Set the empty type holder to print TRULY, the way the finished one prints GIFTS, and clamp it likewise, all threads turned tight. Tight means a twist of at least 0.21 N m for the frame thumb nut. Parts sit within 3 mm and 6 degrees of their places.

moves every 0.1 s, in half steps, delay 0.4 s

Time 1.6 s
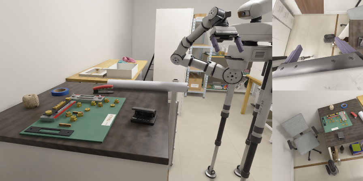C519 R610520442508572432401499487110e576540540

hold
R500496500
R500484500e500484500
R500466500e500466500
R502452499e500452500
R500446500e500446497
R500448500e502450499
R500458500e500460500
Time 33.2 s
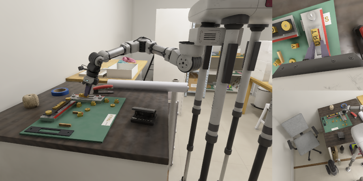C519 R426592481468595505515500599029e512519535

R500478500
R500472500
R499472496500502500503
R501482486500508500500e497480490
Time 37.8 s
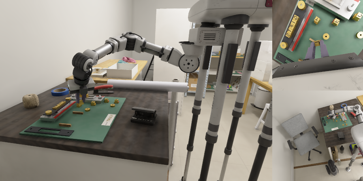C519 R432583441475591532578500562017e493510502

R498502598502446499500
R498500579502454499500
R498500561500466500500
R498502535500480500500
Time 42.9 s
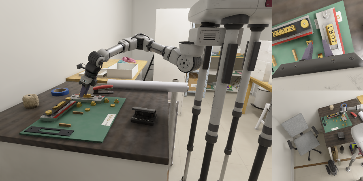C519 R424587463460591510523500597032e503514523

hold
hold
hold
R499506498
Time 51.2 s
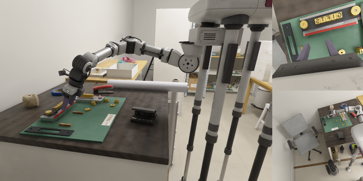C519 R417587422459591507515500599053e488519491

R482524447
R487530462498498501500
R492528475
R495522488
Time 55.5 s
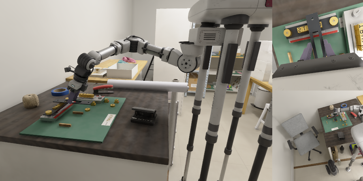C519 R418587450459591507515500599040e498516516

R511498574e540492542
R510500559
R507500543
R506500529
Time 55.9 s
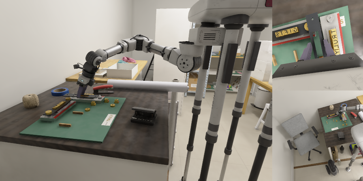C519 R422586470459591506515500599040e508515530

R503500516
R501502504
R500502500
hold
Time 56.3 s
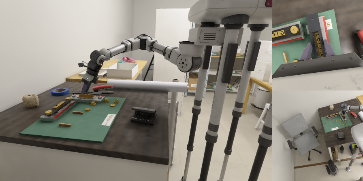C519 R424587480459591506515500599040e514514535

hold
hold
R502500499
R502502499500500503500
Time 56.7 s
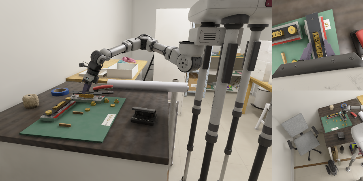C519 R424587481459591506515500599040e514515536

R500504500
R500504500
R500506500
R502506499
R500506500
R500508500
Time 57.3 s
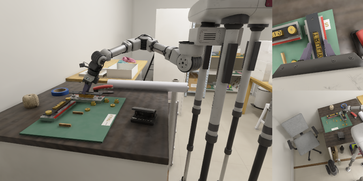C519 R424588481458590506515500599040e514515536

R500510500
R500510500
R500506500
R500504500
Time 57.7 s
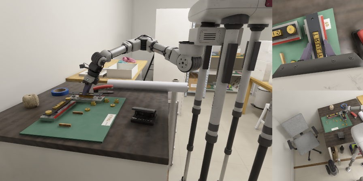C519 R424589481458591506515500599040e514516536

R500504500
hold
hold
hold
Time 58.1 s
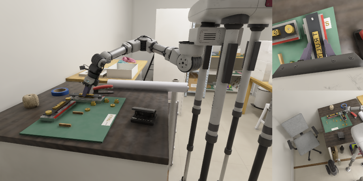C519 R424591481458590506515500599040e514517536

R500500500500500500512
hold
hold
hold
hold
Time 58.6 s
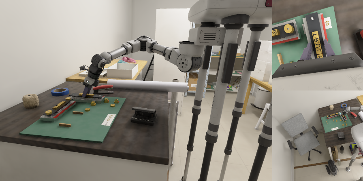C519 R424592481458591506515500599040e514517536

hold
R500496500
R500488500
R502480499
R504474499
R515478493500498500487
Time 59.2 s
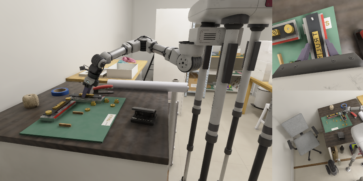C519 R424592481458591506515500599052e514517536

R531488484502496499500
R552496475500494497500
R571500467499490496500
R585500461497488497500
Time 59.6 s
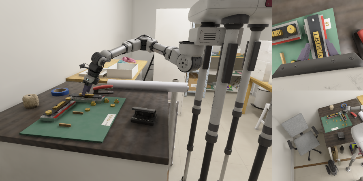C519 R424587481458590506515500599052e515514536

R591500456500488497500
R592502455500488497500
R592502455499486496500e519502513
R588506459499488496500e512524518
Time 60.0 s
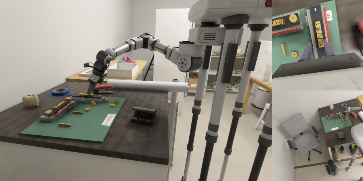C519 R434587476459591504510500599039e518512538

R577510462499490496500e505524512
R561518470499492496500
R540524480500494497500
R524526488
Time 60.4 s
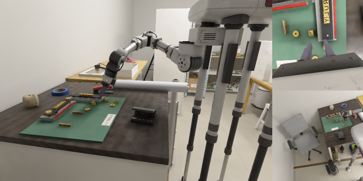C519 R456587466461592500500500600039e523512542

R509524495500498500500
R502516499
hold
hold
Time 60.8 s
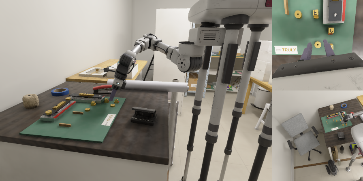C519 R467591460462593498495500600039e523514542

hold
R498506501
R496514501
R496520501
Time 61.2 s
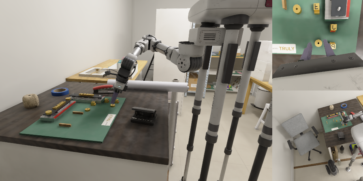C519 R468593460462593498494500600039e522515542

R498524501
R500520500
R500516500500500500461
R500508500
hold
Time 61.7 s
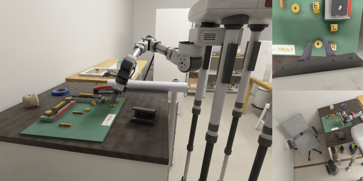C519 R467596460462593498494500600039e521518542

hold
hold
hold
R500498500
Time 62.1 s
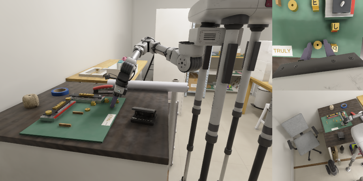C519 R467599460462593498494500600034e521519542

R500490500
R498480501500498500500
R492466506500490500500
R480454514500480500500
R465452526499464498500
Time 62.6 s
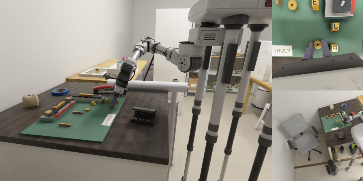C519 R467599460462593498494500600026e521519542

R452458537500448497500
R442472543502438499500
R440486544501436502500
R442498543501436502500
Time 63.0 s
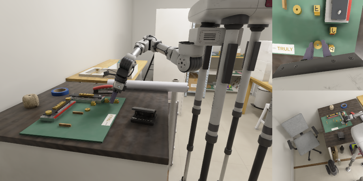C519 R465591462463593494483500599026e526515545

R445500540500440500500
R457502530500454500500
R474502519501470502500
R489500509501484502500
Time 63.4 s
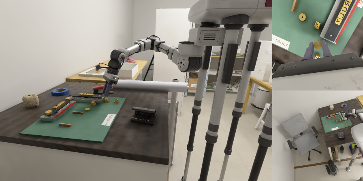C519 R453586471470593479443500582026e531519549

hold
hold
hold
R501502502
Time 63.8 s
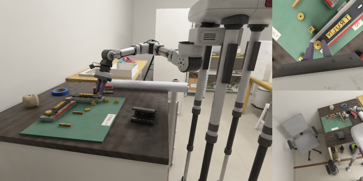C519 R445586476477593471422500562026e529525549

R504504502
R507506502
R506508501
R501508502
R500508500
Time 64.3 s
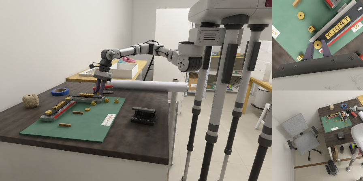C519 R445587477477593470421500561026e530525549

R500506500
R500506500
R500506500
R500506500
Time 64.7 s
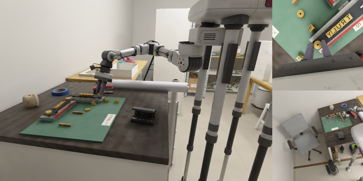C519 R446588477477593470421500561026e530526550

R500506500
R500500500
hold
hold
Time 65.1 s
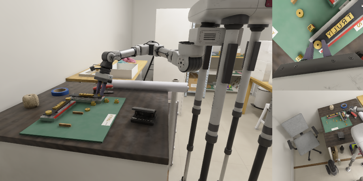C519 R446590477477593470421500561026e530526550

hold
hold
hold
R500500500502500499510
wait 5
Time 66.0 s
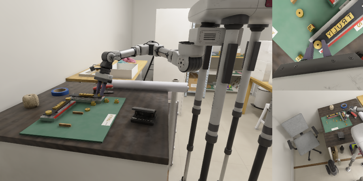C519 R446590477478593471421500561026e530526550

R500500500500496500500
R500500500502488499500
R500500500503474497500
R500500500507454496500
R500502500512436495500
